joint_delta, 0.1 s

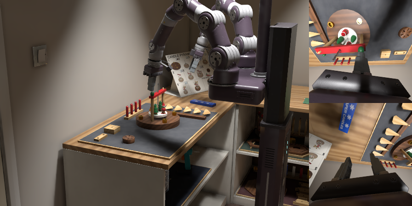R joints 43 21 43 74 31 39 -93, 436 -445 233, 31 15 -94, -44 90 0, 56. L joints -21 27 26 91 -2 25 8, 479 32 218, 17 -5 -98, 26 97 0, 0. Torso joints 769. Base. Camera -410 1840 728, 42 -87 -28, -90 -43 0

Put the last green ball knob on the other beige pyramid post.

R462518499497491471552497 L519472497520512517470514 B500500500
